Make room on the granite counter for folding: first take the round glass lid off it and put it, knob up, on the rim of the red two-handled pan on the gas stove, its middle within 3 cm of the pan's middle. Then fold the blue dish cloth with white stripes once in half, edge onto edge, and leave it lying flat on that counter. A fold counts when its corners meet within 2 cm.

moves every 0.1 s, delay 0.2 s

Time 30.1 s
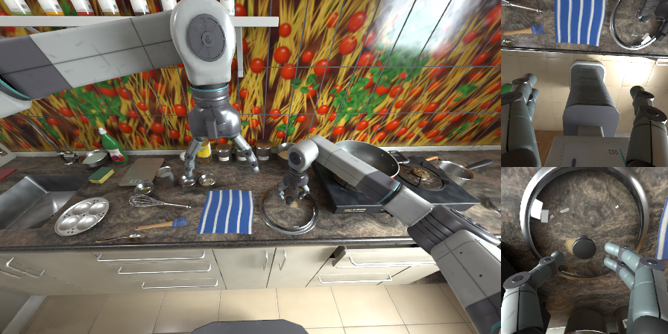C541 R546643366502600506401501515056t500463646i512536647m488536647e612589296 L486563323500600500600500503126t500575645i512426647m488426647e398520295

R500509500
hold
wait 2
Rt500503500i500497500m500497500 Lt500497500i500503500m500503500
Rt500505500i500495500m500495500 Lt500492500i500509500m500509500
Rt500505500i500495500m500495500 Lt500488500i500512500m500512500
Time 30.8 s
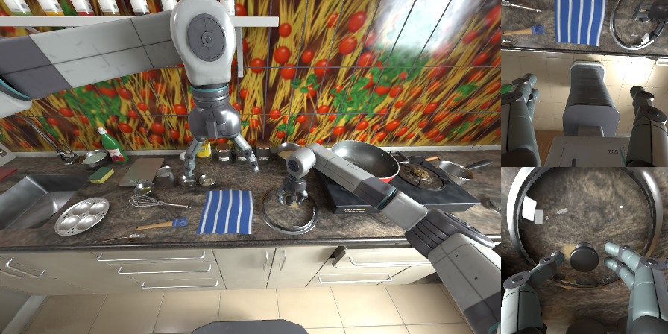C541 R546649366502600506401501515056t500463646i512536647m488536647e611591295 L486563323500600500600500503126t500575645i512426647m488426647e398520295

Rt500505500i500495500m500495500 Lt500489500i500511500m500511500
Rt500505500i500494500m500494500 Lt500492500i500511500m500511500
Rt500505500i500494500m500494500 Lt500494500i500511500m500511500
Rt500505500i500494500m500494500 Lt500495500i500511500m500511500
Rt500506500i500494500m500494500 Lt500494500i500511500m500511500
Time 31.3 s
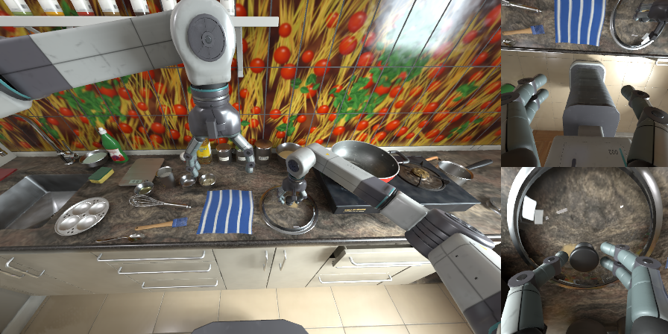C541 R546649366502600506401501515043t500469646i512529647m488529647e611591295 L486563323500600500600500503102t500561646i512441647m488441647e398520295

Rt500505500i500494500m500494500 Lt500493500i500511500m500511500
Rt500500499i500494500m500494500 Lt500492500i500511500m500511500
Ri500494500m500494500 Lt500491500i500512500m500512500
Rt500499500i500494500m500500499 Lt500491500i500512500m500512500
Ri500494499 Lt500491500i500505500m500505500
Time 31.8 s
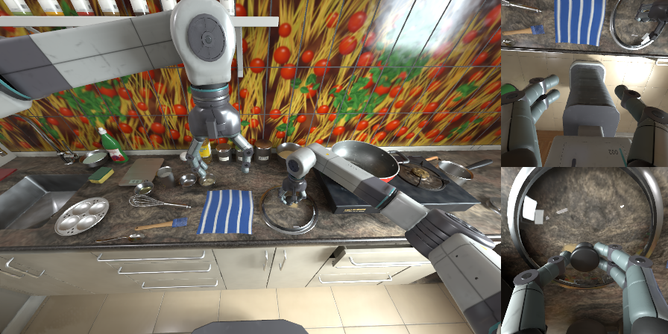C541 R546649366502600506401501515029t500474646i512520647m488521647e611591295 L486563323500600500600500503076t500551646i512458647m488458647e398520295

Rt500504499i500498499m500495499 Lt500491500i500505500m500505500
Rt500510497i500494498m500490498 Lt500490500
Rt500512496i500493497m500488497 Lt500499499
Ri500492497m500490497 Lt500494499i500507499m500507499
Rt500511497i500492497m500490497 Li500501500m500501500
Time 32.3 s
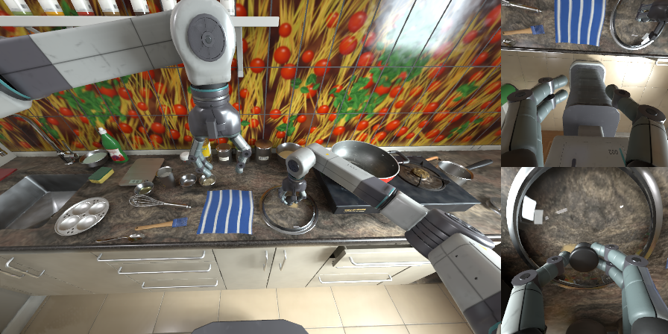C541 R546650366502600506401501515026t500474645i512517647m488519647e611592295 L486563323500600500600500503051t500537646i512469647m488469647e398520295

Rt500511497i500492497m500490497 Lt500495500
Li500501500m500501500
R499495499t500511497i500491497 L499500499t500498500i500499500m500499500
R497486498m500490497 L497505502500497500500
R494474497t500512496m500489496 L493512506500493500500
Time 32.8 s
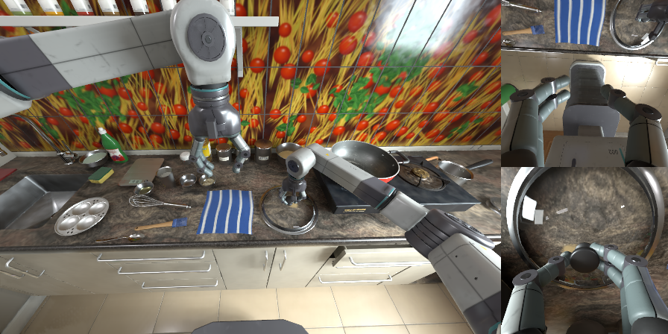C541 R546650366502600506401501515023t500476645i512515646m488517647e611592294 L486563323500600500600500503042t500531645i512472647m488472647e398520295

R491460496 L489519511500488500500
R490449495t500512496i500492497 L486525514500485500500
R489443496t500512496i500492497m500489496 L485528515500484500500
R491443496 L485529516501484500500
R493443496t500511497i500495499m500484495 L485531517501483500500
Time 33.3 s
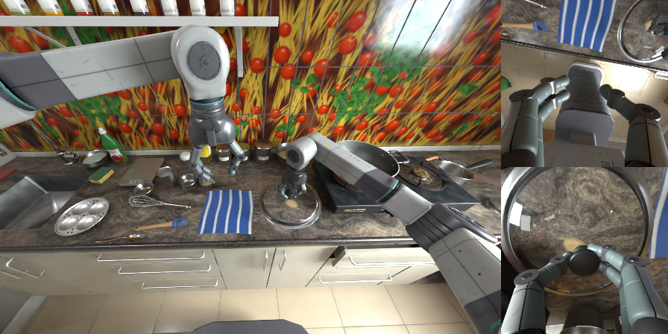C541 R543635364502600507401501514017t500480644i512512645m488515646e611587297 L482571328500600499598500519042t500530645i512471647m488471647e395524295

R495443497i500497500m500483494e496473512 L485530517500483500500
R497443498e499461512 L485530517500483500500
R500443499e503453510 L485529517501483500500
R507444501e505451506 L485530517501483500500e496511502
R516450504e508453500 L485529516501483500500e498510502
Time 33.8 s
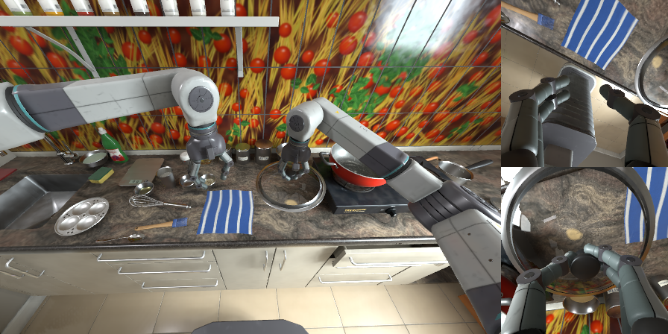C541 R540607363502600506401501514013t500482644i512507644m488516647e610574303 L475588337500600499588500547042t500530645i512471647m488471647e391531295

R531459510e513461494 L485530517500483500500e498511502
R542474514t500511496m500482493e515479490 L486530517500483500500
R549488517 L487529516500483500500
R551495518 L488527515501483500500
R551501517 L488525513501483500500
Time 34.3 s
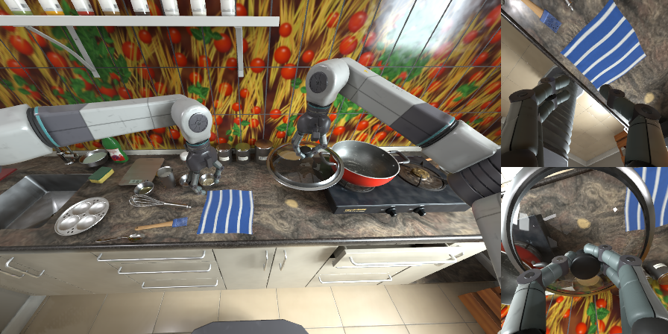C541 R552585368502600506401501515013t500482644i512507645m488516647e616553301 L467605347500600499569501573042t500530645i512471647m488471647e389536295

R551500517 L488523512501483500500
R549500516 L490520510501483500500
R550500517 L491520508500483500500
R551500517 L491521509500484500500
R550499517 L491525510500486500500
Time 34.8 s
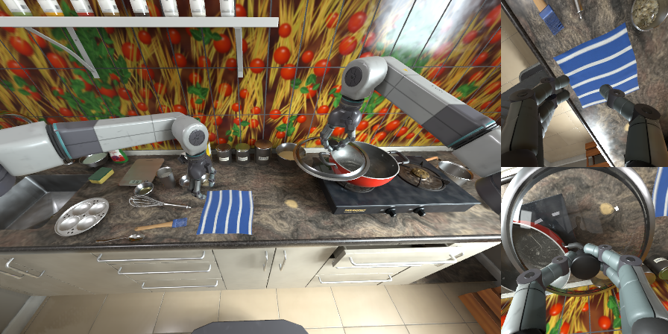C541 R579586378501600506401501514013t500482644i512507645m488516647e623553295 L461619355500600500542500591042t500530645i512471647m488471647e389542296

R550499517 L490533511501487500500
R550499517 L489540511501487500500
R546499516i500498500m500481492 L491540508500487500500
R544499515 L494537504500487500500
R533498511 L497527501501489500500
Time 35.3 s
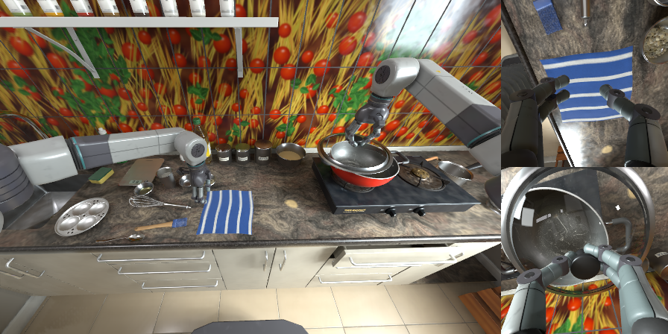C541 R606588388501600506401500514013t500482644i512507645m488516647e624552294 L456635361500600500517500599042t500530645i512471647m488471647e390550298

R523497507 L498516499501492500500
R510496502 L499506499
R502496499 L499501499
hold
hold
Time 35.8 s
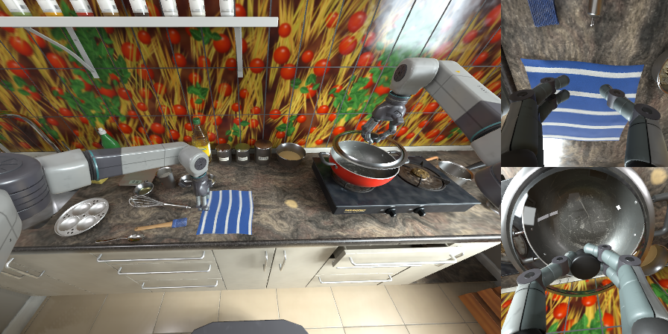C541 R623589394501600506401500515013t500482644i512507645m488516647e620549297 L454648362499600500500500600042t500530645i512471647m488471647e392556299

hold
hold
R497496498 L498497497
hold
hold
hold
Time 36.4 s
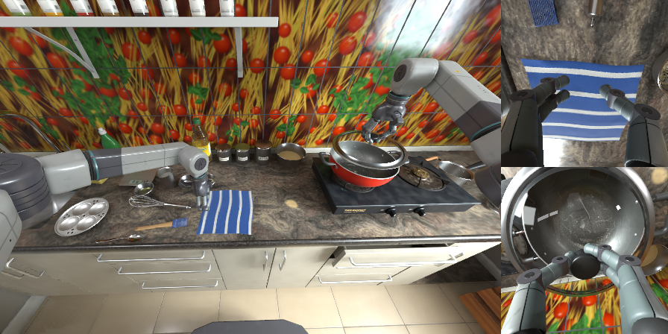C541 R623589394502600506401501515013t500482644i512507645m488516647e620549297 L454648362499600500500500600042t500530645i512471647m488471647e392556299

R499501497500500502500 L499505499
R499507495500500504500i500499500m500480491 L500511499e506504504
R500510495499500505500 L500514498
R500510495499500505500 L500513499
R499509496500500504500 L499513499
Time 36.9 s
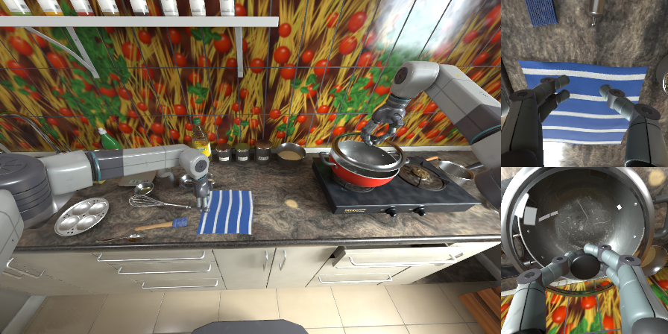C541 R623591393498600506401497515013t500482644i512508645m488516647e621550297 L455651362499600500500500600042t500530645i512471647m488471647e393556300

R498510496500500503500 L498514498
R498509497 L499512498
R499507497 L499511498500499500500
R499502498 L499506499
hold
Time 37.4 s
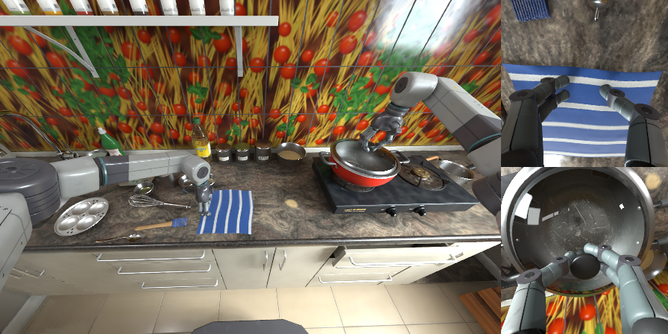C541 R623598392492600504401492514013t500482644i512507646m488516647e622554296 L455659362499600500500500600042t500530645i512471647m488471647e394560301

hold
R498500498 L499500499
R498500497
R498500496
R498500496
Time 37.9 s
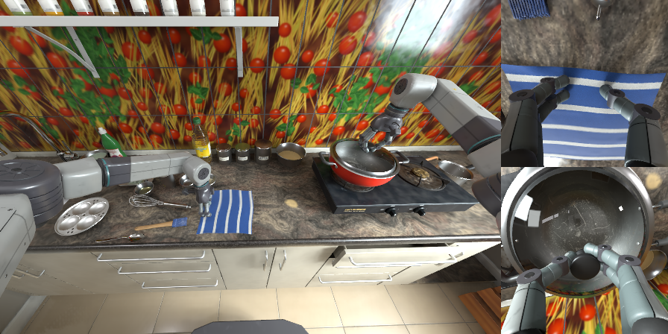C541 R623598392492600505401492514012t500482644i512507646m488516647e623555296 L455660362499600500499500600042t500530645i512471647m488471647e395561301

hold
Rm500482492
hold
Rt500510497m500480491
R498498498t500508498i500500499m500484494 Lt500498500i500503500m500503500
Rt500503499i500500499m500494498 Lt500495500i500505500m500505500
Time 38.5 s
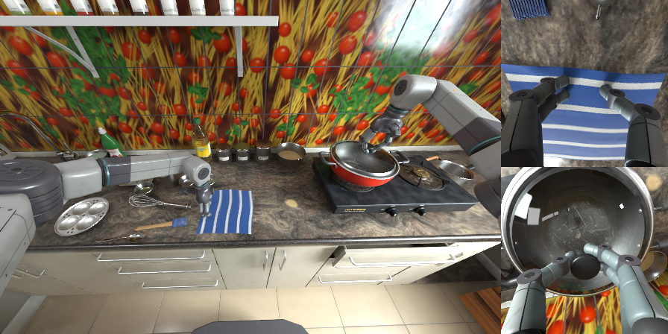C541 R622599391492600504401492515012t500482644i512507646m488516647e623555295 L455660362499600499499501600042t500530645i512471647m488471647e395561301

R499497498t500499500i500501500m500501500 Li500505500
R499497499500500500500t500498500i500501501m500501500 Lt500496500i500505500m500505500
Rt500498500i500502501m500502500 Lt500496500i500505500m500505500
Rt500497500i500503500m500502500 Lt500496500i500505500m500505500
Rt500494500i500508500m500507499 Lt500496500i500505500m500505500
R499498498t500486501i500519500m500513499 Lt500496500i500505500m500505500
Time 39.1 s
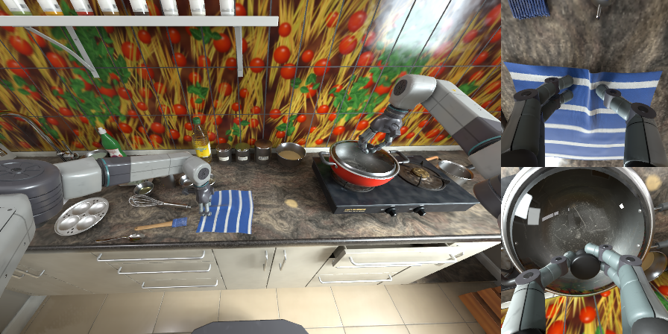C541 R622599391492600504401492515016t500480644i512509646m488518647e623555295 L455660362499600500499500600030t500524645i512477646m488477646e395561301

Rt500481501i500523501m500516499 Lt500496500i500505500m500505500
Rt500486501i500519501m500512500 Lt500496500i500504500m500504500
Rt500489501 Lt500496500i500504500m500504500
Rt500493501m500502500 Lt500496500i500504500m500504500
Rt500494501 Lt500496500i500504500m500504500
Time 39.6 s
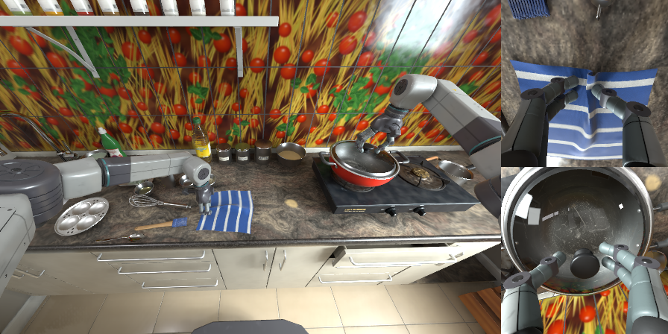C541 R622599391492600504401492515052t500463645i512531647m488534646e623555295 L455660362499600500499500600017t500518645i512485646m488484646e395561301

Lt500496500i500504500m500504500
Lt500496500i500504500m500504500
Lt500496500i500504500m500504500
Lt500496500i500504500m500504500
Lt500496500i500504500m500504500
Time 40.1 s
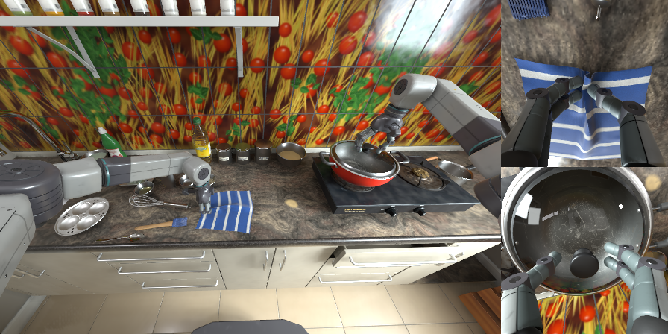C541 R622598391492600504401492515060t500459645i512535647m488536647e623555295 L455660362499600500499500600005t500512645i512490646m488490646e395561301

Lt500496500i500504500m500504500
Rt500498500 Lt500496500i500505500m500505500
Lt500495500i500505500m500505500
Lt500500499i500506500m500506500
Rt500499501 Lt500493497i500506497m500505497
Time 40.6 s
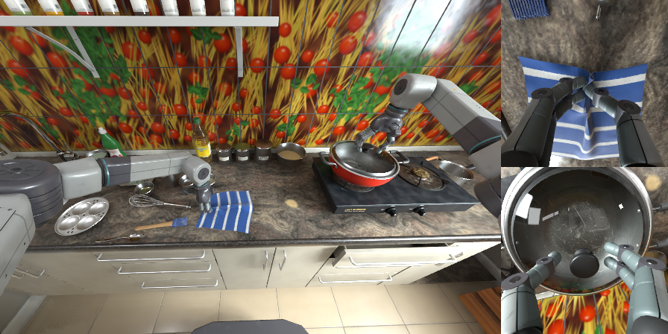C541 R622598391493600504401492515060t500458645i512535647m488536647e623555296 L455660362499600500499500600000t500509646i512494647m488494647e395561301

Lt500484493i500512494m500512494
Lt500476488i500516491m500516491
Rt500499500 Lt500476487i500518491m500517491
Rt500499500
Rt500500499
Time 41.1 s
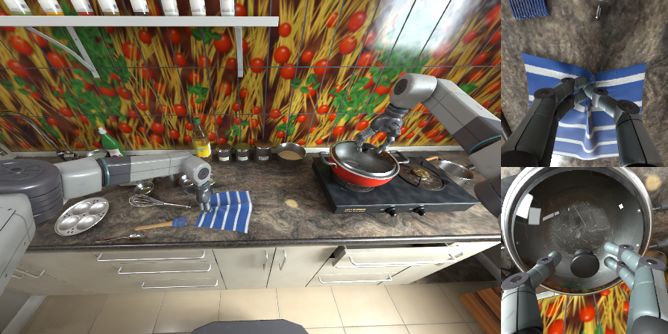C541 R622598391493600504401492515060t500459646i512535647m488536647e623555296 L455660362499600500499500600000t500508646i512496647m488496647e395561302

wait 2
Rt500500501
hold
R499499498t500501501
hold
R499499499
hold
R499497498
R499487498
R499476497t500501500
R494466496500499500500t500502500
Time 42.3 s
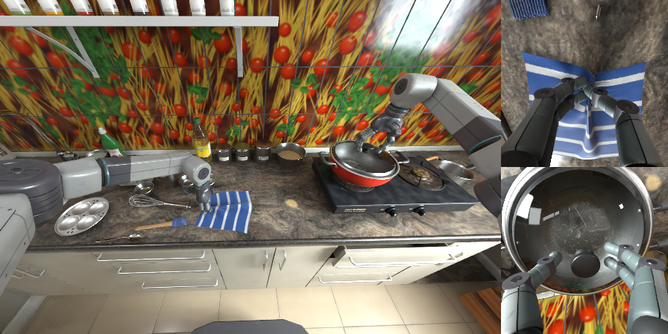C541 R622598391492600504401492515059t500460646i512536647m488536647e623555295 L455660362499600500499500600000t500508646i512496647m488496647e395561301

R487463494500497500500t500503500
R473474492500492499500
R460490490500486499500
R451499489501483499500
R448500489501483499500
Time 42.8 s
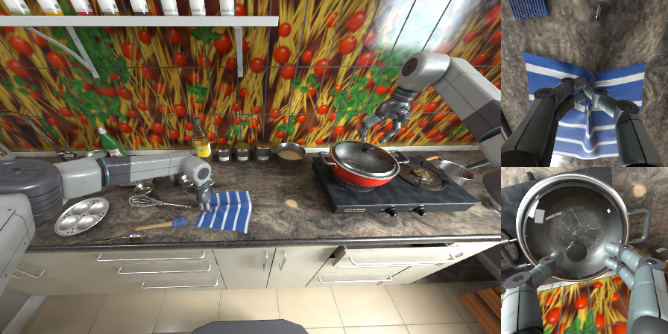C541 R617584389492600504401492509056t500462646i512536647m488536647e623550296 L455660362499600500499500600000t500508646i512496647m488496647e395561301

R447501489500483499500
R445500488500482500500
R445501488500483500500e490501508
R446503488500483499500
R447506489500483499500
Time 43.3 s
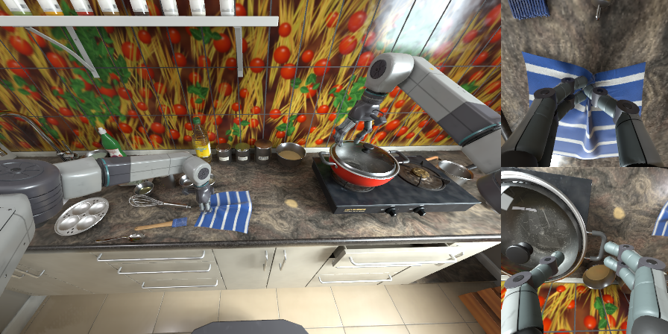C541 R591585384493600503403494478056t500463646i512536647m488536647e622553296 L455660362499600500499500600000t500508646i512496647m488496647e395561301

R448510488500483499500
R450513488500483500500
R451517488500483500500
R454520489500483499500
R457523490500482499500
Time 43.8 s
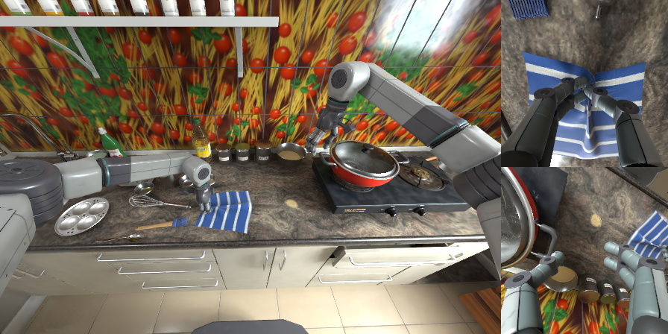C541 R563590378495600501414496448056t500463646i512536647m488536647e616555301 L455660362499600500499500600000t500508646i512496647m488496647e395561301

R458527490501481499500
R460531490501482500500
R462533490500483500500
R463535490500483499500
R463536490501483499500
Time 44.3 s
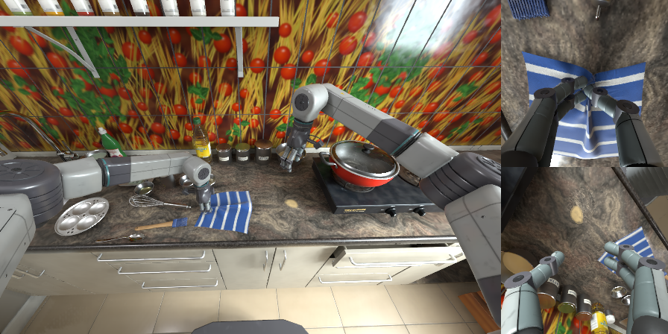C541 R540604373496600500436498423056t500463646i512536647m488536647e607561306 L455660362499600500499500600000t500508646i512496647m488496647e395561301

R463538489501483499500
R464536490501483500500
R463536490501483500500
R463537490500483499500
R463537490500483499500
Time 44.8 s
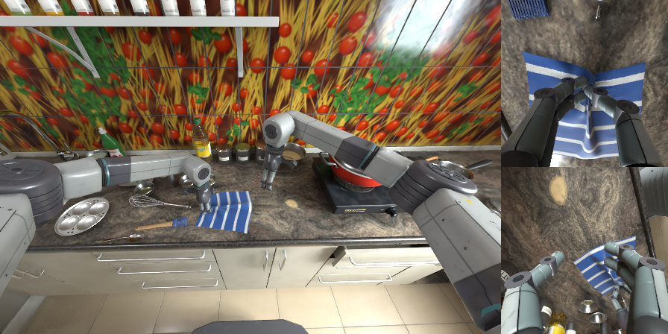C541 R521624368498600500463499407056t500463646i512536647m488536647e596569310 L455660362499600500499500600000t500508646i512496647m488496647e395561301

R465534490501484499500
R469532491501485500500
R475525493501488500500
R483517495501492500500
R492508497
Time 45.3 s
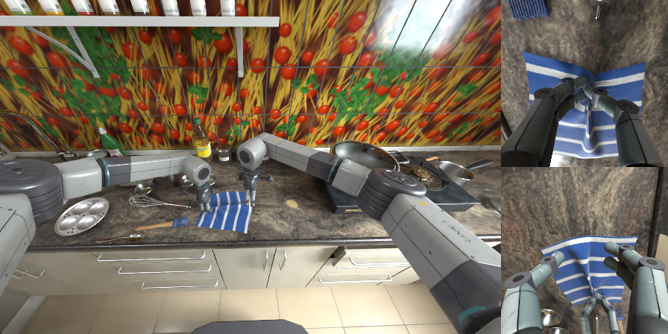C541 R502643364500600499493499400056t500463646i512536647m488536647e581577313 L455660362500600500499500600000t500508646i512496647m488496647e396561301

R498502498500499500500
hold
hold
hold
hold
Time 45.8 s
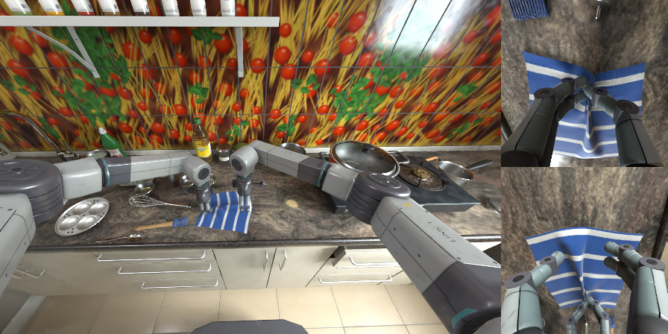C541 R497648362500600500500500400056t500463646i512536647m488536647e576579313 L455660362500600500499500600000t500508646i512496647m488496647e396561301

R502498499
R503499499
hold
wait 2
R501504500t500505500i500495500m500496500
R501510500m500495500
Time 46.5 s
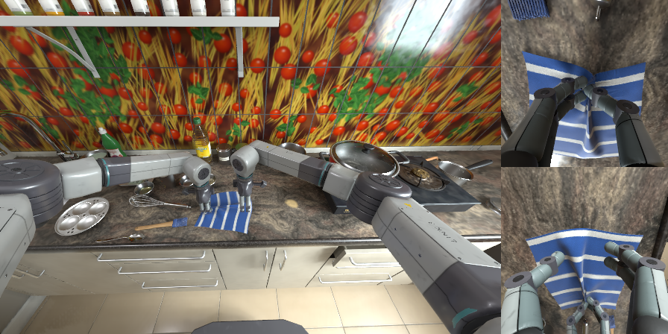C541 R498648362500600500500500400056t500463646i512536647m488536647e577579313 L455660362500600500499500600000t500508646i512496647m488496647e396561301

R500514500t500506500i500495500m500495500
R500514500t500503499i500498500m500498500
R500513500t500509498i500493499m500494499
R500513500t500503500i500498500m500499500
R501513499t500499500m500499500
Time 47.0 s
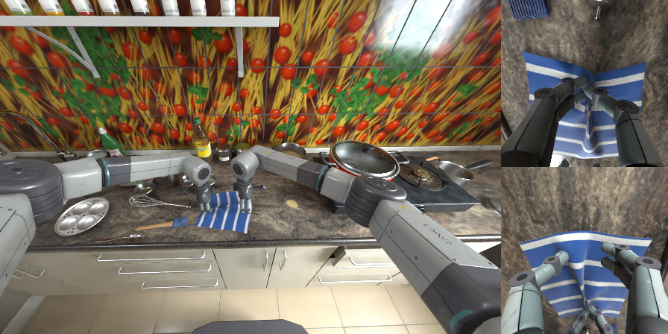C541 R497655363500600500500500400044t500469646i512530647m488531647e576581312 L455660362500600500499500600000t500508646i512496647m488496647e396561301

R501511499
R501506500t500498500i500501500
hold
hold
Rt500502500i500497500m500498500
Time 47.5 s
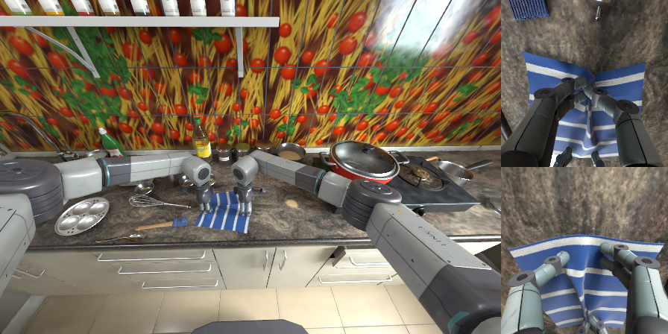C541 R497660363500600500500500400042t500470645i512529646m488529646e574583312 L455660362500600500499500600000t500508646i512496647m488496647e396561302

Rt500504500i500495500m500495500
Rt500504500
Rt500504500i500495500m500496500
Rt500504500i500496500m500496500
Rt500504500i500496500m500496500
Rt500504500i500496500m500496500
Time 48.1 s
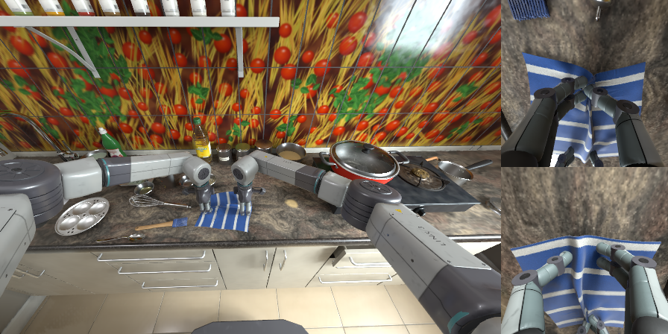C541 R497660363500600500500500400033t500474645i512524646m488525646e574583312 L455660362500600500499500600000t500508646i512496647m488496647e396561302

Rt500504500i500496500m500496500
Rt500504500i500496500m500496500
Rt500504501i500496501m500496501
Rt500504501i500496501m500496501
Rt500504500i500496500m500496500
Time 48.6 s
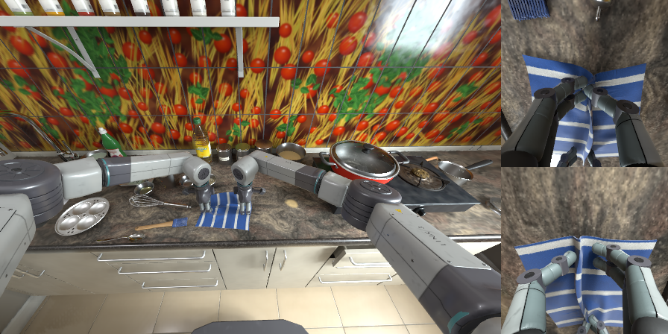C541 R497660363500600500500500400020t500481645i512518646m488519646e574583312 L455660362500600500499500600000t500508646i512496647m488496647e396561302

Rt500505500i500495500m500495500
Rt500505500i500495500m500495500
Rt500505500i500495500m500495500
Rt500505500i500495500m500495500
Rt500505500i500495500m500495500
